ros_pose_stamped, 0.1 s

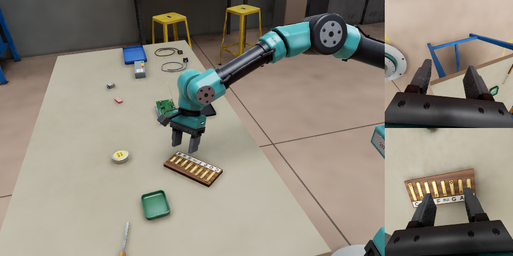R 845 -68 85, 19 26 -95, 80 -59 0, 53. L 518 428 154, 32 14 -94, 95 -11 30, 59. Camera 806 685 668, 1 -82 -57, -100 2 -5
right_pose: {position: {x: 0.8449, y: -0.0684, z: 0.0854}, orientation: {x: -0.881, y: -0.444, z: -0.145, w: 0.076}}
right_gripper: {position: 0.0526}
left_pose: {position: {x: 0.5182, y: 0.4277, z: 0.1544}, orientation: {x: 0.726, y: 0.665, z: 0.165, w: 0.058}}
left_gripper: {position: 0.0595}

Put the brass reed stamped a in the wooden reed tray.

right_pose: {position: {x: 0.8087, y: -0.0753, z: 0.1198}, orientation: {x: -0.881, y: -0.444, z: -0.143, w: 0.077}}
right_gripper: {position: 0.0841}
left_pose: {position: {x: 0.5182, y: 0.4277, z: 0.1544}, orientation: {x: 0.726, y: 0.665, z: 0.165, w: 0.057}}
